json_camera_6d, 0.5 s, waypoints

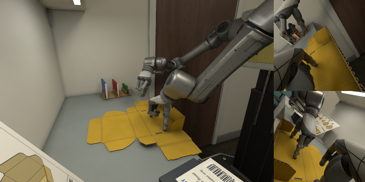R 31 26 739, -22 98 0, -23 -5 -97, 21, tips 15 25 122, 17 77 123, 7 47 80, -11 44 71. L 96 135 618, -7 95 30, 43 30 -85, 72, tips 9 9 133, 16 -112 134, 7 -47 80, -11 -44 71. Base. Camera 343, -2 -95 -32
{"right": {"position": [0.031, 0.026, 0.739], "rotation": [0.948, 0.211, -0.238, -0.233, -0.051, -0.971], "gripper": 0.021, "thumb": [0.015, 0.025, 0.122], "index": [0.017, 0.077, 0.123], "middle": [0.007, 0.047, 0.080], "ring": [-0.011, 0.044, 0.071]}, "left": {"position": [0.096, 0.135, 0.618], "rotation": [0.902, -0.072, 0.425, 0.426, 0.297, -0.854], "gripper": 0.072, "thumb": [0.009, 0.009, 0.133], "index": [0.016, -0.112, 0.134], "middle": [0.007, -0.047, 0.080], "ring": [-0.011, -0.044, 0.071]}, "base": [0.000, 0.000, 0.000]}

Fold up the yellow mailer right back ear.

{"right": {"position": [-0.035, 0.082, 0.765], "rotation": [0.988, 0.154, -0.022, -0.024, 0.015, -1.000], "gripper": 0.026, "thumb": [0.015, 0.021, 0.122], "index": [0.017, 0.080, 0.123], "middle": [0.007, 0.047, 0.080], "ring": [-0.011, 0.044, 0.071]}, "left": {"position": [0.097, 0.148, 0.618], "rotation": [0.899, -0.080, 0.430, 0.433, 0.292, -0.853], "gripper": 0.057, "thumb": [0.010, 0.006, 0.133], "index": [0.018, -0.097, 0.138], "middle": [0.006, -0.047, 0.080], "ring": [-0.011, -0.044, 0.071]}, "base": [0.000, 0.000, 0.000]}
